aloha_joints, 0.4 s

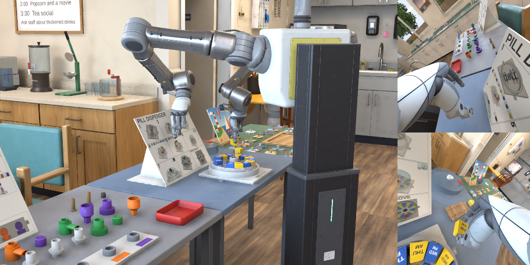R joints 97 7 -109 99 -120 81 -38, 460 70 127, -1 -1 -100, 94 -34 0, 18, tips 14 26 134, 16 71 135, 7 48 68, -11 46 60. L joints 77 82 -107 119 -85 89 19, 326 400 203, -1 0 -100, 87 -50 -1, 35, tips 13 -15 134, 16 -86 135, 7 -47 80, -11 -43 71. Torso joints 822. Base. Camera -1527 1078 600, 90 -38 -20, -39 -92 0
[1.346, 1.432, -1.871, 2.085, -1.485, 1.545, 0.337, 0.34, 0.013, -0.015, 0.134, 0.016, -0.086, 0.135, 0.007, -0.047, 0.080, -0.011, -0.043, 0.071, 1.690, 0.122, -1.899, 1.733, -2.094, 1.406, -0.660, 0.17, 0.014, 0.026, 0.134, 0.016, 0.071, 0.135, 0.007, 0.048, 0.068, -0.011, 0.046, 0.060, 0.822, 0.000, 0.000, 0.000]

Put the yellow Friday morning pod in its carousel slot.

[1.346, 1.431, -1.870, 2.085, -1.485, 1.545, 0.337, 0.34, 0.013, -0.015, 0.134, 0.016, -0.086, 0.135, 0.007, -0.048, 0.079, -0.011, -0.043, 0.071, 1.791, 0.064, -1.937, 1.867, -2.389, 1.087, -1.003, 0.03, 0.014, 0.038, 0.131, 0.018, 0.061, 0.132, 0.007, 0.048, 0.068, -0.011, 0.046, 0.060, 0.822, 0.000, 0.000, 0.000]
